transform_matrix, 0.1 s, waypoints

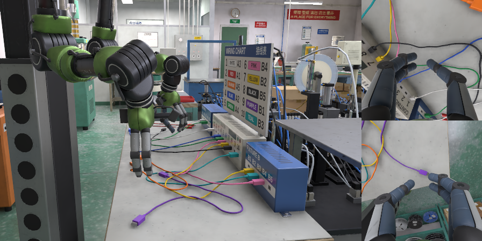R 332 -347 133, 7 -5 -100, 11 -99 6, 28, tips 0 -23 145, 12 21 146, -12 22 147. L 330 135 103, 27 -9 -96, -89 36 -28, 19, tips 0 19 145, 12 -18 147, -12 -17 146. Base. Camera 497 -981 383, -13 97 -22, 99 13 0
right matrix: 0.991 0.114 0.066 0.332 0.117 -0.992 -0.053 -0.347 0.059 0.060 -0.996 0.133; gripper: 0.028; thumb: 0.000 -0.023 0.145; index: 0.012 0.021 0.146; middle: -0.012 0.022 0.147
left matrix: -0.375 -0.887 0.269 0.330 -0.927 0.364 -0.092 0.135 -0.017 -0.284 -0.959 0.103; gripper: 0.019; thumb: 0.000 0.019 0.145; index: 0.012 -0.018 0.147; middle: -0.012 -0.017 0.146
base: 0.000 0.000 0.000

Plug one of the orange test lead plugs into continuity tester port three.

right matrix: 0.992 0.112 0.062 0.331 0.116 -0.992 -0.055 -0.348 0.056 0.062 -0.997 0.133; gripper: 0.027; middle: -0.012 0.023 0.147
left matrix: 0.433 -0.894 0.115 0.244 -0.898 -0.440 -0.033 0.081 0.081 -0.089 -0.993 0.069; index: 0.012 -0.017 0.147; middle: -0.012 -0.016 0.146
